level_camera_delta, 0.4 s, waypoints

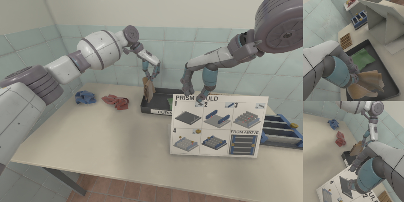R 147 247 331, 0 100 0, -55 0 83, 24, tips 21 35 153, 30 80 155, 6 80 155. L -2 363 655, -1 100 3, -100 -1 5, 0, tips 21 -47 153, 33 -62 155, 5 -60 153. Base. Head 6 40. Camera 588, 0 64 77, 100 0 0

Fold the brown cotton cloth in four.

R499500500500500500501t500500500m500500500 L437494456499489500500t504473489i495519491m501507496 B500500500
